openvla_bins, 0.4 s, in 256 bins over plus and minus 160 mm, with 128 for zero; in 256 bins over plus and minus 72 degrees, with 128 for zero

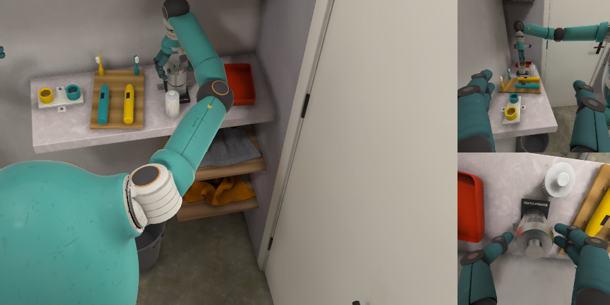R -157 -249 1744, -6 59 80, -93 26 -27, 67, tips 0 -43 146, 12 41 146, -12 41 146. L -621 -211 1536, 98 -2 18, 11 83 -54, 126, tips 0 75 145, 12 -74 147, -12 -74 147. Base. Camera 1357, 6 -60 -80

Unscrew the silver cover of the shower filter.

128 128 128 128 128 128 75 128 147 125 128 113 126 128 113 126 128 128 128 128 128 128 255 128 128 128 128 128 128 128 128 128 128 128 128
